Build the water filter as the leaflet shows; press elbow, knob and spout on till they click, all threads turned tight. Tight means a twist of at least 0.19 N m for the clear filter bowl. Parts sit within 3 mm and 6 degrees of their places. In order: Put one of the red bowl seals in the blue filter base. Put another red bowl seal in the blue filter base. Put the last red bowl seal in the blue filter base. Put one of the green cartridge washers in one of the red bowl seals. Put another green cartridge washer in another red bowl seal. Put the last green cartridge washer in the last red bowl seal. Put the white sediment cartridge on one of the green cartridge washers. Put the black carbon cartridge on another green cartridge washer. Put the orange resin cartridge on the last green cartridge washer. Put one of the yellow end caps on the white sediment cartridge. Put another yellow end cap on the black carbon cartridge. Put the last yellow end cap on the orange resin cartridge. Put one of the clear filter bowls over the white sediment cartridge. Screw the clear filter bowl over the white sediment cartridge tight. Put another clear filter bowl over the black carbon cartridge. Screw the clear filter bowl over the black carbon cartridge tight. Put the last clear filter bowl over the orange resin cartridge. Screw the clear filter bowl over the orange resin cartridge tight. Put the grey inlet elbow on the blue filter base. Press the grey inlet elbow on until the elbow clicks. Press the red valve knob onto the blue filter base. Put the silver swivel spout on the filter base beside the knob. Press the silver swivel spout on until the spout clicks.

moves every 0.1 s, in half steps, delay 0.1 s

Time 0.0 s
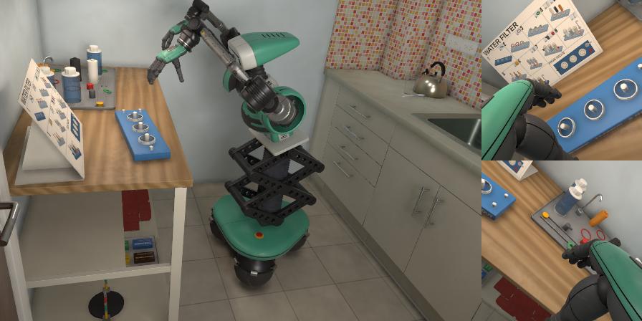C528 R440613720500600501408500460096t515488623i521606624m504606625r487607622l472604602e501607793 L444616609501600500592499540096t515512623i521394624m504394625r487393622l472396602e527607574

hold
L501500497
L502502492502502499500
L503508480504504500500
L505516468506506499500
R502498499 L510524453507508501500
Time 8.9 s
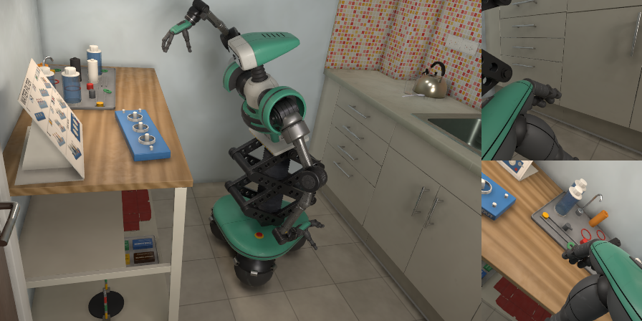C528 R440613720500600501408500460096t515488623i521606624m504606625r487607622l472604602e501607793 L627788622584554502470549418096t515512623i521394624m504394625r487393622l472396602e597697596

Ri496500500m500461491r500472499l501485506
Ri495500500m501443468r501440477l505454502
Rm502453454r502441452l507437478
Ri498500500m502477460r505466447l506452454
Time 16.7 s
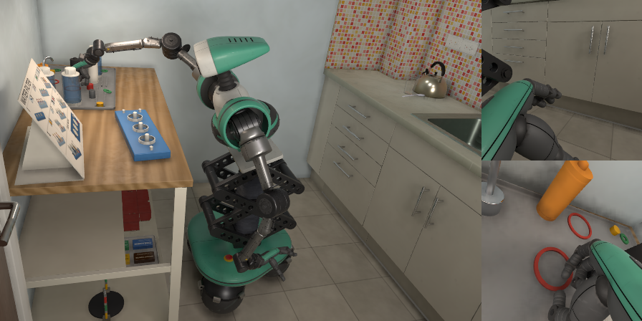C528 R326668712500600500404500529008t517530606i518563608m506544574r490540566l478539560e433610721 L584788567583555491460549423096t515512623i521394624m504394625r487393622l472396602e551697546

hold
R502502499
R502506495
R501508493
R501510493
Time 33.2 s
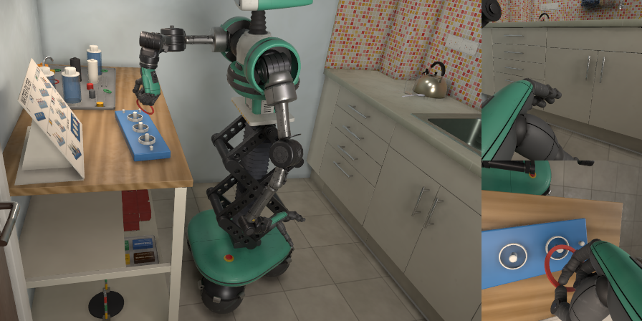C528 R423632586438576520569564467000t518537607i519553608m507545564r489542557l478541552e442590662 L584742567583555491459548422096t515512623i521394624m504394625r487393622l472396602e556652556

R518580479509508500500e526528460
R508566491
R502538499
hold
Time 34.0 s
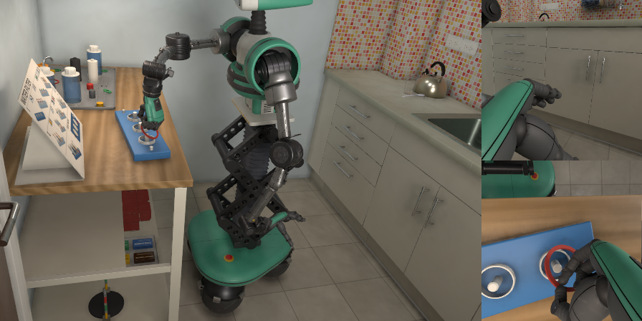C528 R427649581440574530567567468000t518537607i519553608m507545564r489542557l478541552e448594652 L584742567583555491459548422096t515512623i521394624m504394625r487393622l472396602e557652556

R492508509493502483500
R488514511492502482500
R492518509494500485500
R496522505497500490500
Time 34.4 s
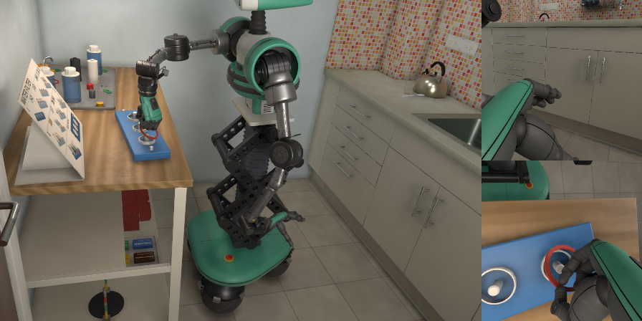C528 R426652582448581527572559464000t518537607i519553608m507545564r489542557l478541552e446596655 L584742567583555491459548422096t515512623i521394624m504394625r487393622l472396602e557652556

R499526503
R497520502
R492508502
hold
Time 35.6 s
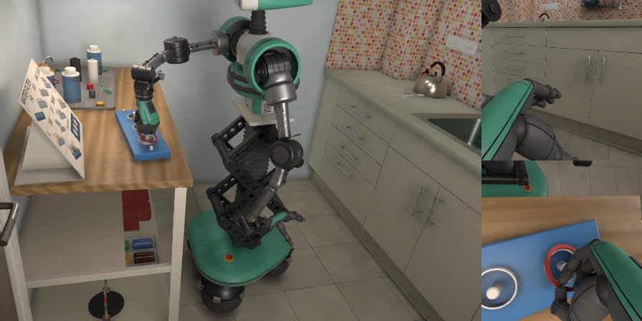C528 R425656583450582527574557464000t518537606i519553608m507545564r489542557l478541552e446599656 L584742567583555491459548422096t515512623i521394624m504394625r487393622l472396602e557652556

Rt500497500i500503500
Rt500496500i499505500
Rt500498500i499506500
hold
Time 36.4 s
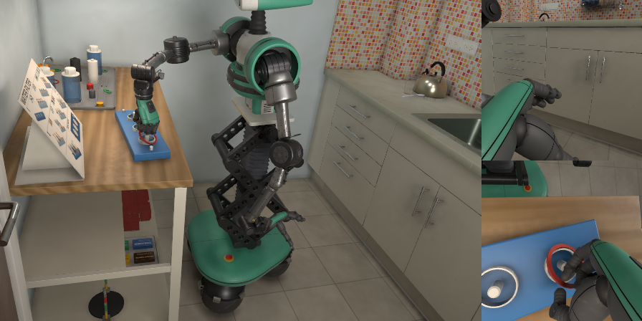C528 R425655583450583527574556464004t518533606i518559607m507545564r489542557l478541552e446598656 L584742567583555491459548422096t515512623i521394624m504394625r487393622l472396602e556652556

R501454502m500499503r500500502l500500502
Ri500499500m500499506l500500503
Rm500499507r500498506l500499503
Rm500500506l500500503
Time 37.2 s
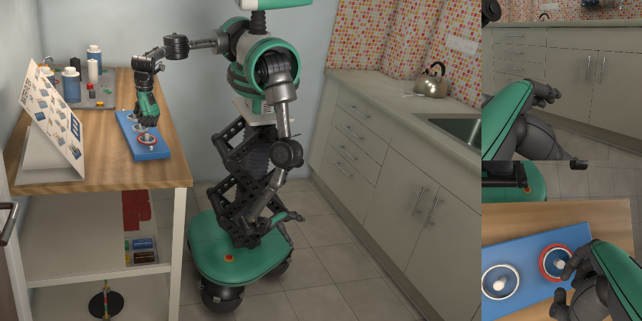C528 R425648583450583527573556462002t518534606i518560608m506543573r490541565l478539559e445595656 L584742567583555491459548422096t515512623i521394624m504394625r487393622l472396602e557652556

R497442499486530496500t500499500i500499500e486458520
R496430500485536497500t500501499i500498499m500500499r500500499l500500499e485458527
R498426501485538497500t500503500i500498500m500500501r501500500l500500501e486454528
R501430502485538494500t500501499i500498499m499500500r500500499l501500500e489458529
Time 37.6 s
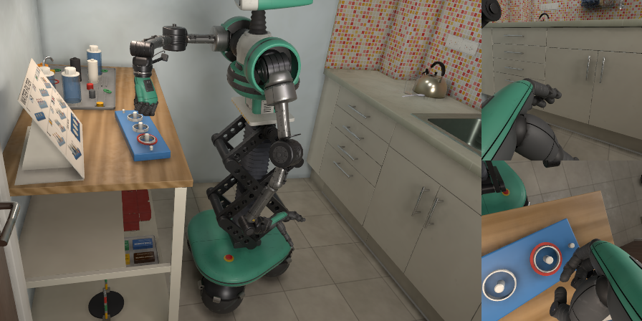C528 R425636583458586529564551443000t518535606i518558607m506543573r490540566l479539559e443588660 L584742567583555491459548422096t515512623i521394624m504394625r487393622l472396602e556652557

R506436503485538494500t500500501i500499501m500500501r500500501l500500501
R517444506484538495500t500499500i500499500
R528458514485538497500t500503499i500497499m500500498r500501498l500500498
R541470520485538497500t500499500i500499500m500501500r500501500l501500500
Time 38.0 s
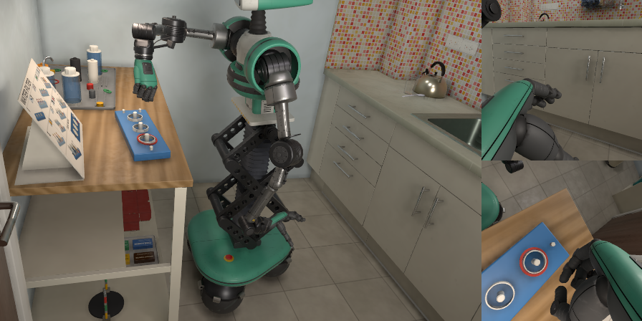C528 R427624584468590530547542423000t518536606i519557608m506543574r490540566l478539560e440581666 L584742567583555491459548422096t515512623i521394624m504394625r487393622l472396602e556652557

R554482522484538495500t500502499i500498499m500500499r500500499l501500499
R550492520484538495500t500500501i500501501m500500502r500499501l500500501e486496549
R535498517485538494500e490498543
R506498510485538494500r500500501e492498539
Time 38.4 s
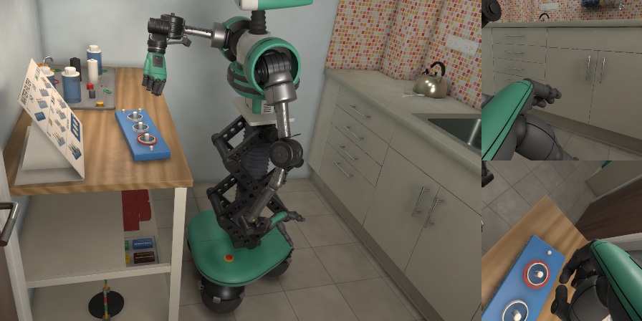C528 R437621588477594527526532409000t518537606i519556608m506543574r490540565l479539559e437580677 L584742567583555491459548422096t515512623i521394624m504394625r487393622l472396602e556652557

R479500503485538494500i500501500e494508526
R456502495485538497500e495518519
R442506491485538497500
R441520490485538497500
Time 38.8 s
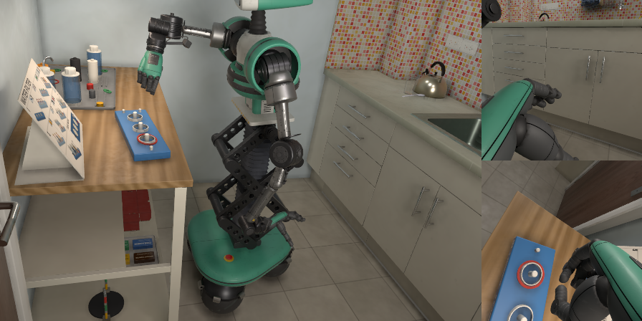C528 R433621588486597522501522402000t518537606i519557608m506543574r490540566l478539559e436581683 L584742567583555491459548422096t515512623i521394624m504394625r487393622l472396602e556652556

R451534491484538495500
R468554495484536495500
R484570500485536497500
R492580502485538497500
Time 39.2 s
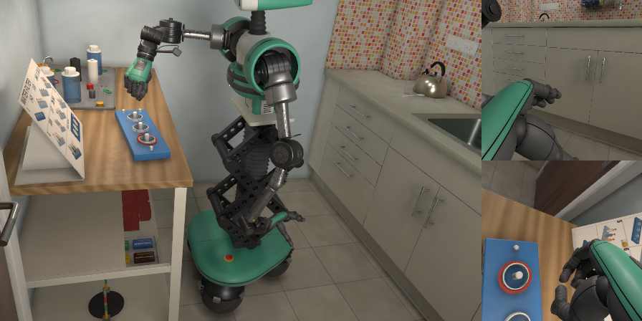C528 R424629586494599514476512404000t518537606i519557608m506543575r490540566l478539559e435587686 L584742567583555491459548422096t515512623i521394624m504394625r487393622l472396602e557652556

R498586501485538497500e500540521
R498588501485538497500e503542517
R501590502485536497500e505546513
R501582502486530496500e506546510
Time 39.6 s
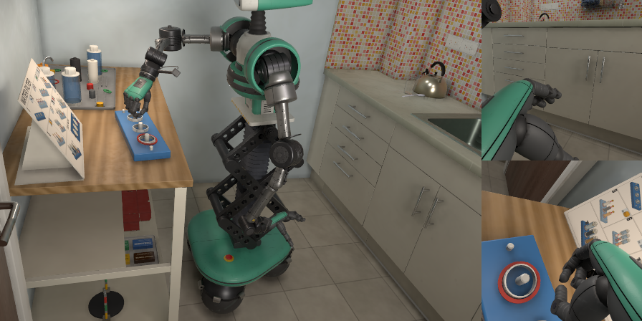C528 R424647586498600505451503413000t518537606i519557608m506543575r490540566l478539559e435595690 L584742567583555491459548422096t515512623i521394624m504394625r487393622l472396602e557652556

R501570502492518498500
R500548500
R500522500
R500506500
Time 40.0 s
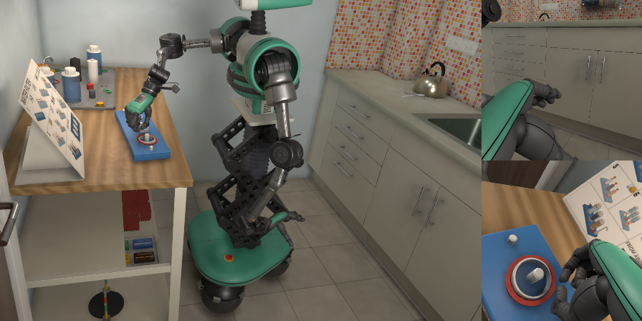C528 R424660586500600500442500419000t518537606i519557608m506543575r490540566l478539559e436603691 L584742567583555491459548422096t515512623i521394624m504394625r487393622l472396602e557652556

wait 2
R500500500
R500506500
R500510500
R501512502
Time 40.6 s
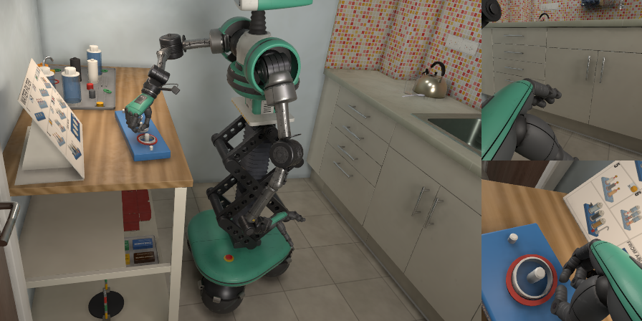C528 R424660586500600500442500419000t518537606i519557608m506543575r490540566l478539559e436604691 L584742567583555491459548422096t515512623i521394624m504394625r487393622l472396602e557652556

R501512502
R498512501
R496508500
R496506500
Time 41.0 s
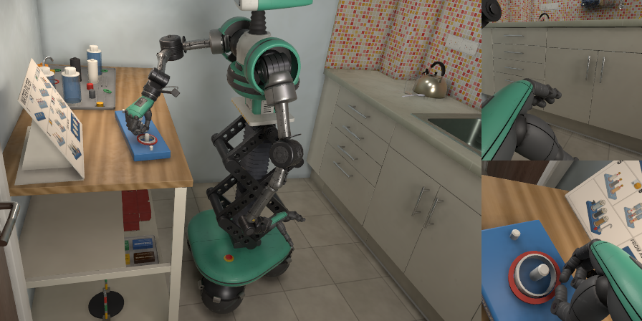C528 R424663587500600500442500419000t518537606i519557608m506543575r490540566l478539559e437605691 L584742567583555491459548422096t515512623i521394624m504394625r487393622l472396602e557652556

R497508502
R498512501
R498516501
R499510498
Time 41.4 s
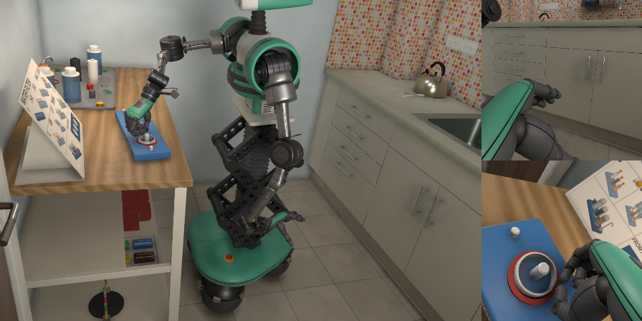C528 R423665587500600500442500419000t518537606i519557608m506543575r490540566l478539559e437606691 L584742567583555491459548422096t515512623i521394624m504394625r487393622l472396602e557652556

R500504500
hold
hold
hold
hold
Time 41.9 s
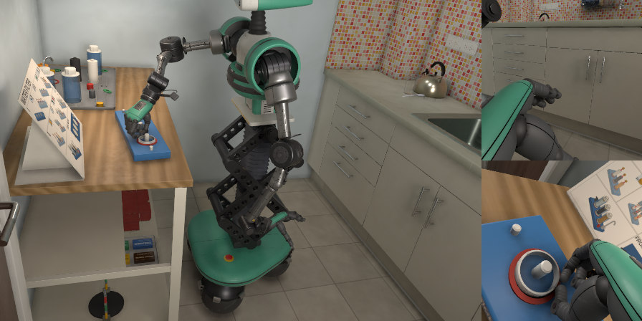C528 R423666587500600500442500419000t518537606i519557608m506543575r490540566l478539559e437606691 L584742567583555491459548422096t515512623i521394624m504394625r487393622l472396602e557652556

R500492500
R500460500
R500430500e492464507
R501442502
R501474502
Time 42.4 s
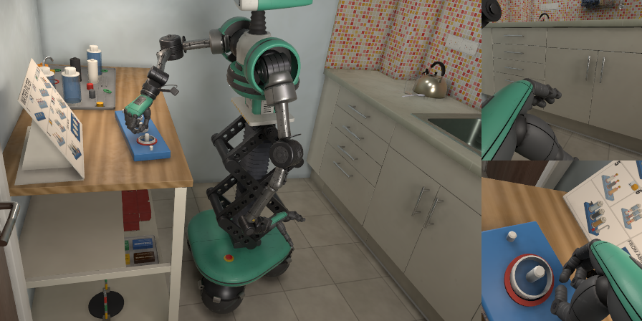C528 R423659587500600500442500419000t518537606i519557608m506543575r490540566l478539559e436603691 L584742567583555491459548422096t515512623i521394624m504394625r487393622l472396602e557652556

hold
hold
hold
R491494517500506500500t500494500i499506500
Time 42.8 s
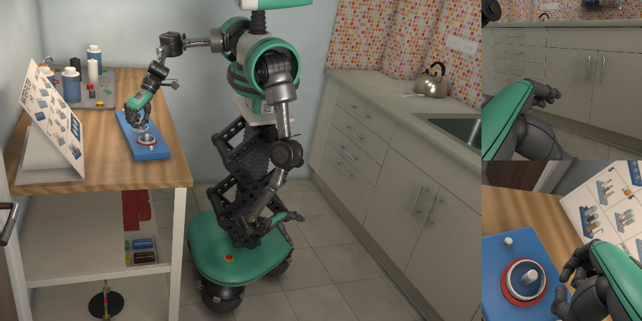C528 R423656587500600500442500419000t518537606i519557608m506543575r490540566l478539559e436601691 L584742567583555491459548422096t515512623i521394624m504394625r487393622l472396602e556652556

R480486539500512500500t500493500i499507500
R464476566500520500500
R454472586500526500500e502482572
R448472596500530500500e506480579
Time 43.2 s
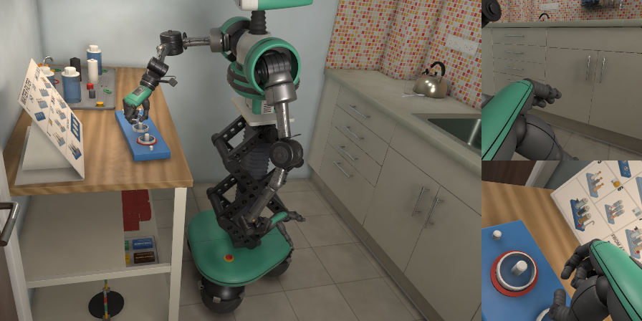C528 R420654594500600500436500423007t518531606i518563608m506543575r490540566l478539559e436601697 L584742567583555491459548422096t515512623i521394624m504394625r487393622l472396602e556652556

R448474598500530500500e510482579
R449480597500530500500e514486575
R448482598500530500500
R447486597502530499500
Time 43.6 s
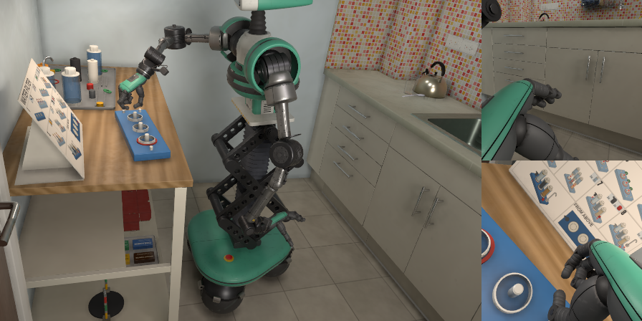C528 R410648613499600499422499438008t518530606i518564608m506543575r490540566l478539559e438597713 L584742567583555491459548422096t515512623i521394624m504394625r487393622l472396602e557652556

R448490598502530499500
R448494598502530499500
R448498598500530500500e528490558
R448500598500530500500e529490552
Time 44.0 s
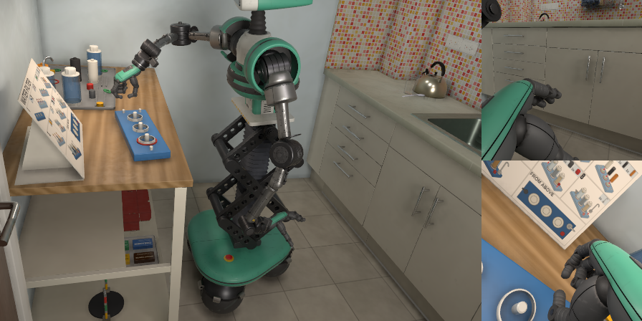C528 R401646630500600500412499453008t518530606i518564608m506543575r490540566l478539559e443596726 L584742567583555491459548422096t515512623i521394624m504394625r487393622l472396602e557652556

R448500598500530500500e529490548
R447500601502530499500
R449502597502530499500
R457500579500526500500
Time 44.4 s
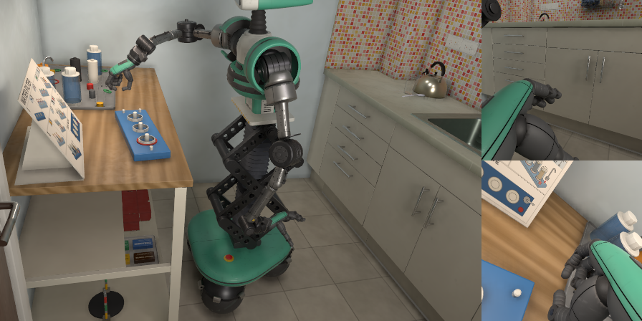C528 R389646653500600500403500475008t518530606i518564608m506543575r490540566l478539559e449594736 L584742567583555491459548422096t515512623i521394624m504394625r487393622l472396602e556652557

R471500558500518500500
R483500530500510500500
hold
R500498500
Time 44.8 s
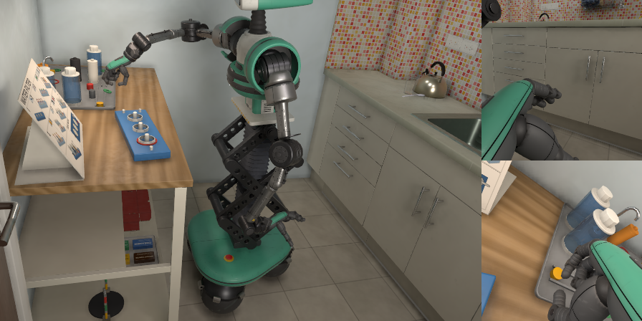C528 R383646665500600499401500488008t518530606i518564608m506543575r490540566l478539559e452594741 L584742567583555491459548422096t515512623i521394624m504394625r487393622l472396602e556652557

hold
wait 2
R499502498
R501514497e499532498 L503510501501500497500e501514502
R500532500e499572498 L503526501e502530503
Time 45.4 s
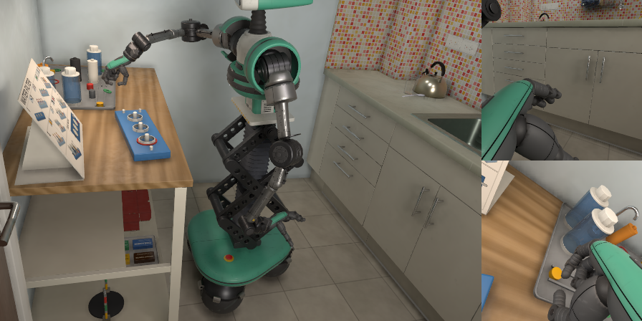C528 R382646665500600499401500489008t518530606i518564608m506543575r490540566l478539559e452594741 L584742567583555491459548422096t515512623i521394624m504394625r487393622l472396602e556652557

R500552500501500497500e499604498 L504544503e500546504
R498556501e500608496 L500550500e496550505
R500556500e502604495 L500554500e491552505
R501546502e503598496 L497548499e497548499
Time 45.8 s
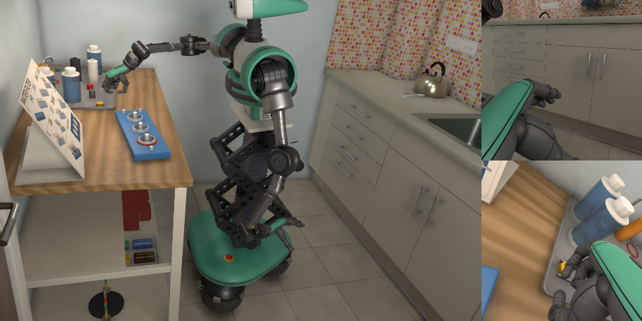C528 R382655665501600500401501489008t518530606i518564608m506543575r490540566l478539559e452611740 L585749567584554491460549423096t515512623i521394624m504394625r487393622l472396602e556660558

R501528502e499592494 L497536499e511538487
R501508502499502503500e502568492 L496518497e514520485
Re503534494 Le508504493
R500492500
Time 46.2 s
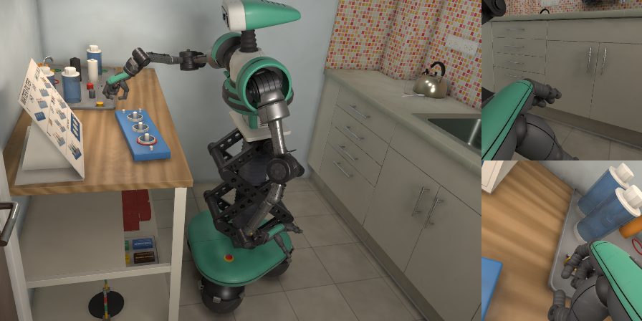C528 R382662665500600500401500489008t518530606i518564608m506543575r490540566l478539559e452629739 L584757567584554491460549423096t515512623i521394624m504394625r487393622l472396602e556668556

L501500502
hold
hold
B500498501
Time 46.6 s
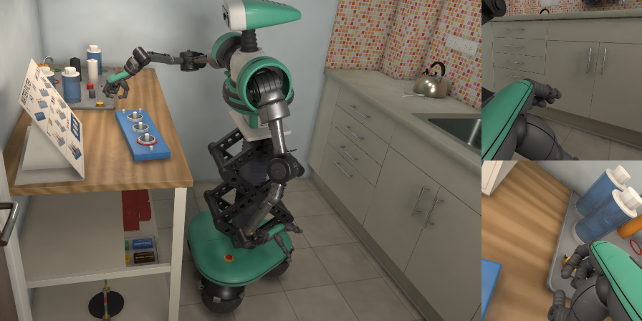C528 R383661665500600500401500489008t518530606i518564608m506543575r490540566l478539559e452630739 L584757567584554491460549423096t515512623i521394624m504394625r487393622l472396602e556668557

B499493506
B497485513
B495476520
L501498502498500501500 B494467525
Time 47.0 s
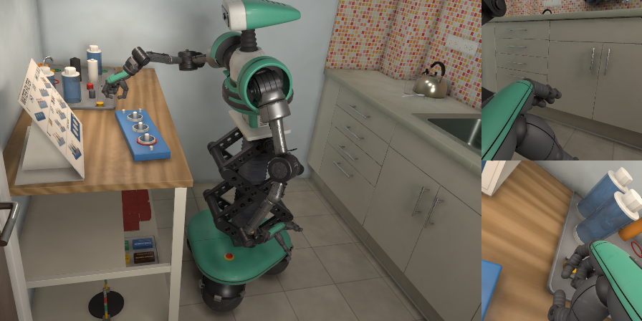C528 R382661665500600500401500487008t518530606i518564608m506543575r490540566l478539559e450630740 L586757571584554493462549422096t515512623i521394624m504394625r487393622l472396602e557668560

B493460531
L499498503 B492454536
L499498503 B491450541
B491446544
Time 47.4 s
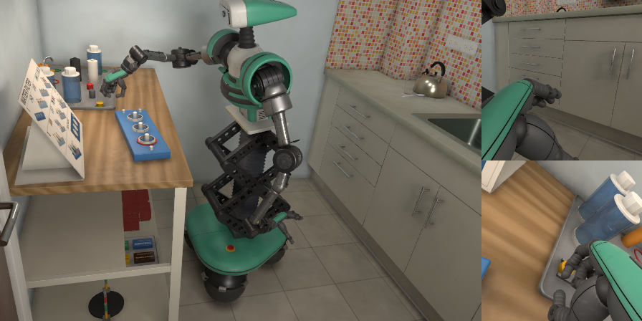C528 R378661669500600500402500478008t518530606i518564608m506543575r490540566l478539559e441630748 L590757593584554500469549418096t515512623i521394624m504394625r487393622l472396602e563667577

B490443546
B490442547
B490442547
B491443546
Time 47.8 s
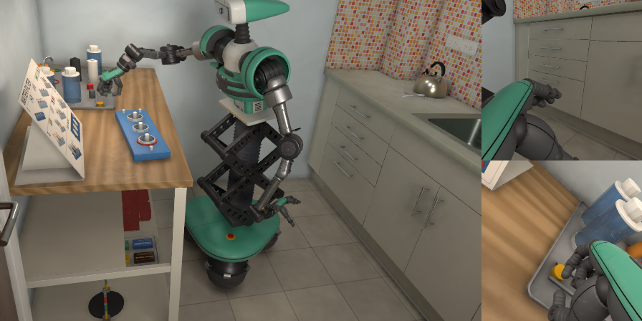C528 R374661672500600500406500466008t518530606i518564608m506543575r490540566l478539559e426630758 L593757624583554511479548415096t515512623i521394624m504394625r487393622l472396602e568667604

B491446543
B492450540
B492455536
B493461531
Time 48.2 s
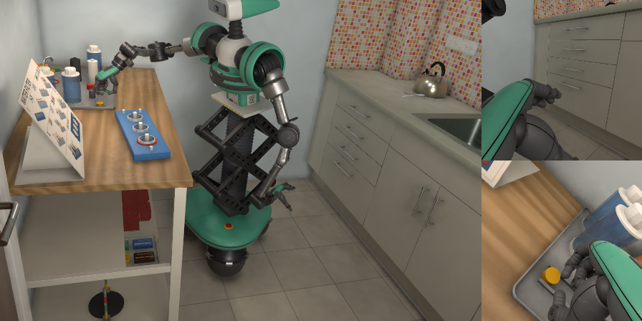C528 R368661674500600500411500455008t518530606i518564608m506543575r490540566l478539559e410630766 L592757653581554521490548413096t515512623i521394624m504394625r487393622l472396602e570667630

B494469525
B496477519
B497485512
B499494506
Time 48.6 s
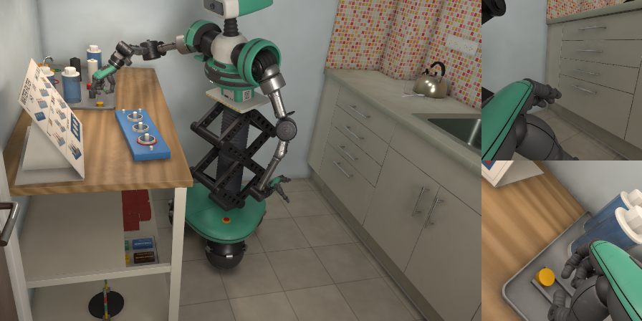C528 R365661675500600500414500450008t518530606i518564608m506543575r490540566l478539559e399630770 L590757668580554526495548413096t515512623i521394624m504394625r487393622l472396602e569667647

hold
hold
hold
hold
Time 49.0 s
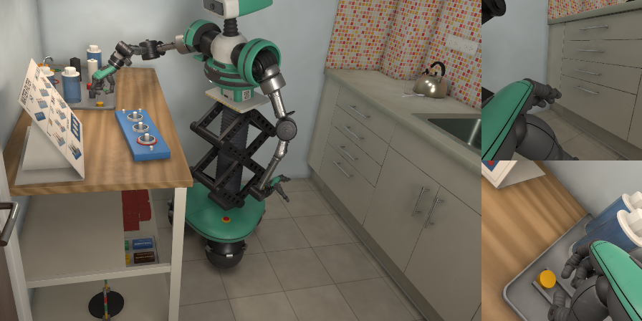C528 R365661674500600500414500449008t518530606i518564608m506543575r490540566l478539559e398630770 L590757669580554527496549413096t515512623i521394624m504394625r487393622l472396602e569667649

hold
R499476503500508500500
R496452509500516500500
R484436532500524500500
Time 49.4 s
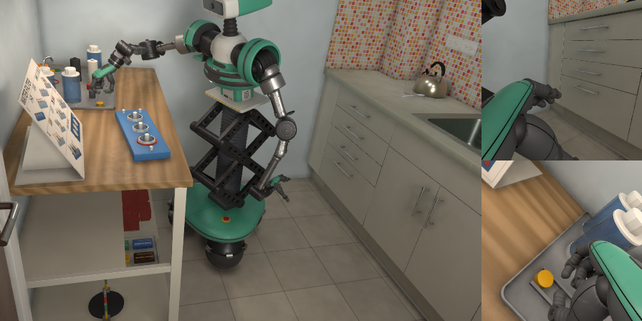C528 R365659675500600500413500451008t518530606i518564608m506543575r490540566l478539559e398630770 L590757670580554527496549413096t515512623i521394624m504394625r487393622l472396602e569667649

R468440562500528500500
R453460588500528500500
R447484601500526500500
R443500606502524499500
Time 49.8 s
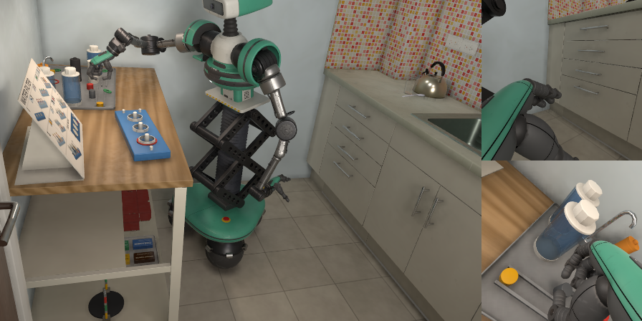C528 R358649688499600500405499468008t518530606i518564608m506543575r490540566l478539559e398625775 L590757669580554527496549413096t515512623i521394624m504394625r487393622l472396602e569667649

R436502603502524499500
R428500596502522499500
R418500587500522500500
R408502577500522500500e507480517
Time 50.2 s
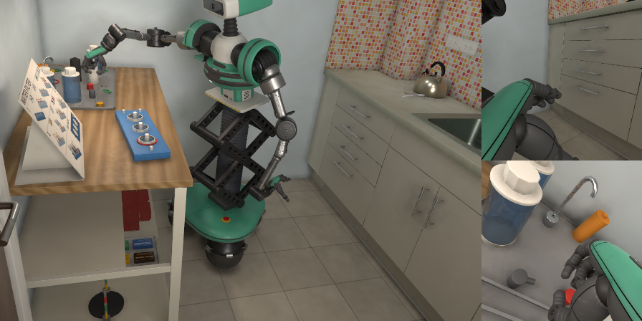C528 R345649708500600500401500484008t518530606i518564608m506543575r490540566l478539559e402618788 L590757670580554527496549413096t515512623i521394624m504394625r487393622l472396602e569667649

R399502566500522500500e494492494
R392500552500520500500e484512472
R388502542501518502500
R386500534501518502500
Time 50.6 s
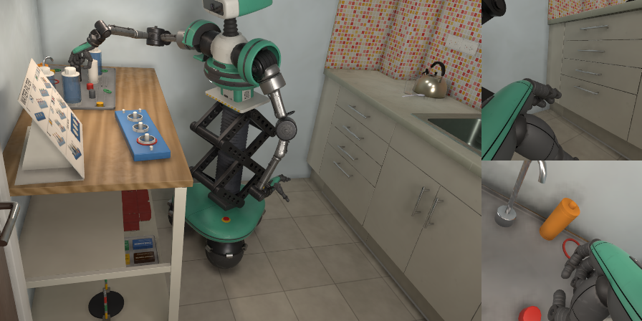C528 R325649721501600499400501498008t518530606i518564608m506543575r490540566l478539559e402616788 L590757670580554527496549413096t515512623i521394624m504394625r487393622l472396602e569667649

R384500531501520502500
R385506528501520502500
R393518526503520501500
R425552517503526501500
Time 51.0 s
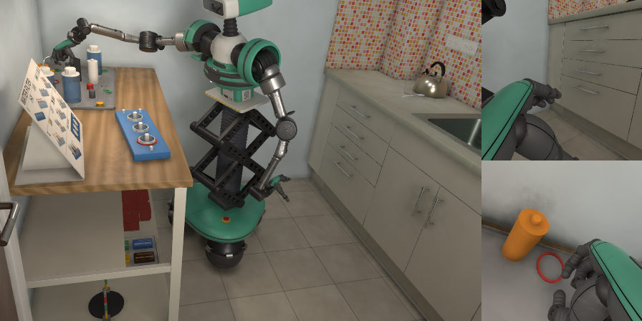C528 R302649728501600499401501512008t518530606i518564608m506543575r490540566l478539559e396620774 L590757669580554527496549413096t515512623i521394624m504394625r487393622l472396602e569667649

R460584506502530503500
R487590501502522503500
R496570497501512502500
R499538498
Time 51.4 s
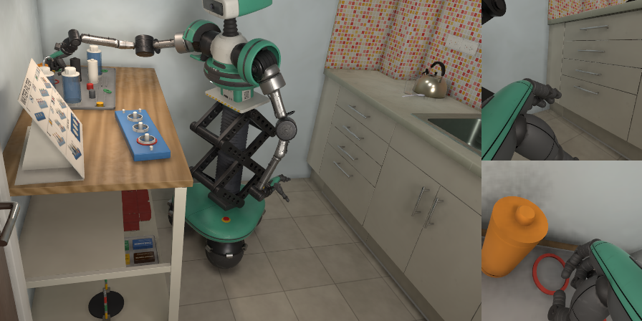C528 R294664730501600500404501528008t518530606i518564608m506543575r490540566l478539559e393623762 L590757669580554527496549413096t515512623i521394624m504394625r487393622l472396602e569667649

hold
hold
hold
hold
hold
